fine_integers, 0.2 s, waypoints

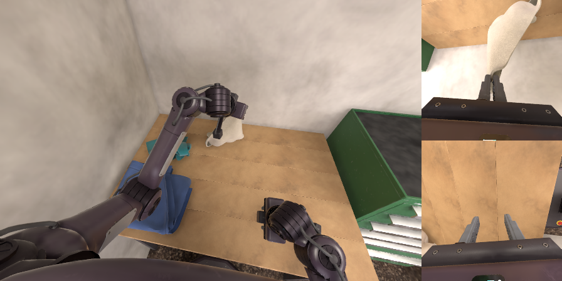R 323 -147 885, 30 0 -95, -95 0 -30, 50. L 625 -5 1091, 71 -24 -66, 32 95 0, 5. Base. Head 9 49. Camera 131 11 1475, 65 10 -75, 15 -99 0
32264,-14670,88472,-20592,20587,-3122,4960,62475,-455,109096,3765,22604,-1719,478,0,0,0,1514,8500

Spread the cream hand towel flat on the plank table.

32272,-14696,88465,-20631,20616,-3077,4960,59761,-3354,114178,4877,21372,-2707,0,48,22,0,1490,8470
